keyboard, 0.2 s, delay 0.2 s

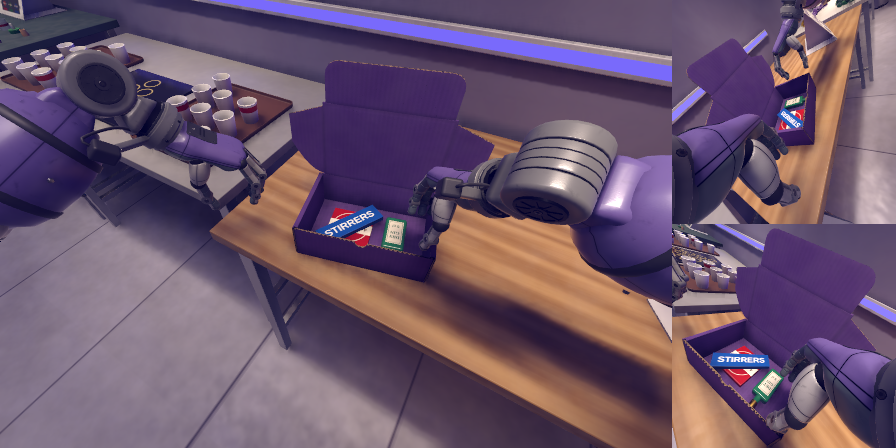R 136 351 302, -20 98 0, 0 0 100, 55, tips 15 11 125, 21 82 126, 4 82 125, -12 82 122. L -173 346 354, -1 100 0, -96 -1 -29, 47, tips 15 -15 124, 21 -78 126, 4 -78 125, -13 -79 121. Base. Head 0 49. Camera 472, 0 76 65, 100 0 0

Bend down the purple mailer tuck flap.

L> x1 B 8 23 -4.4
